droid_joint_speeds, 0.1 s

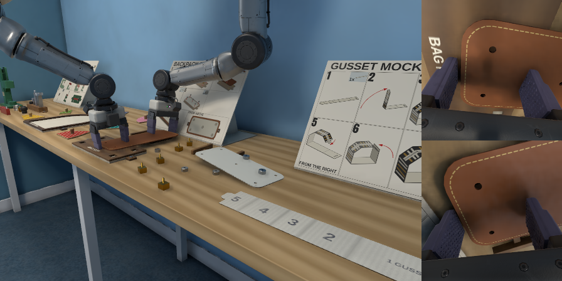R joints 9 7 -78 83 20 -75 17, 160 69 29, -14 10 -98, -82 55 18, 78. L joints -40 28 -42 106 -13 -56 111, -3 170 27, 5 -3 -100, 83 -56 6, 78. Torso joints 649. Base. Camera -780 -334 275, 94 22 -27, 23 -97 -1

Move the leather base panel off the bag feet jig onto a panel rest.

[0.01, 0.00, 0.00, -0.02, 0.01, 0.00, -0.01, 0.34, 0.00, 0.00, 0.00, -0.01, 0.00, 0.00, 0.00, 0.34, 0.000, 0.000, 0.000, 0.00]
